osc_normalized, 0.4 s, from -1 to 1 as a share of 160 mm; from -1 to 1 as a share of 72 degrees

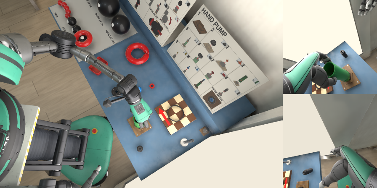R 321 -115 941, 52 55 -65, 21 -82 -53, 96, tips 15 -12 123, 21 106 124, 4 106 125, -13 107 122, -28 104 102. L 448 160 922, 0 1 -100, -61 79 1, 45, tips 15 -16 124, 24 -76 125, 6 -75 125, -10 -42 56, -22 -42 51. Camera 474 12 1759, -3 30 -95, 100 10 0

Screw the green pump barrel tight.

[0.000, 0.001, 0.000, 0.000, 0.000, 0.000, -1.00, 0.000, 0.000, 0.000, 0.000, 0.000, 0.000, 0.000, 0.000, 0.000, 0.000, 0.000, 0.000, 0.000, 0.000, 0.000, -0.010, 0.005, 0.004, 0.004, 0.000, -0.568, 0.38, 0.000, 0.000, 0.000, 0.000, 0.000, 0.000, 0.000, 0.000, 0.000, 0.000, 0.000, 0.000, 0.000, 0.000, 0.000]
